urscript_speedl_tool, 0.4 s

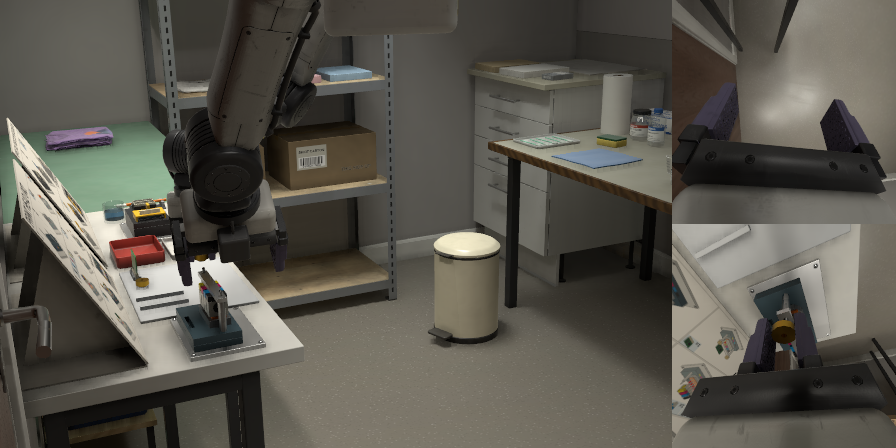R -247 472 1381, 0 100 0, 98 0 20, 24. L -131 327 924, -8 83 55, 97 -5 22, 94. Base. Camera 601, -1 30 95, 100 4 0

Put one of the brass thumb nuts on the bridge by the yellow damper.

speedl(in_tool([-0.012, 0.002, 0.006, 0.00, 0.00, 0.00]), a=5) # right
rq_move(253) # right
speedl(in_tool([0.000, 0.000, 0.000, 0.00, 0.00, 0.00]), a=5) # left
rq_move(0) # left
set_base([0.000, 0.000, 0.000])
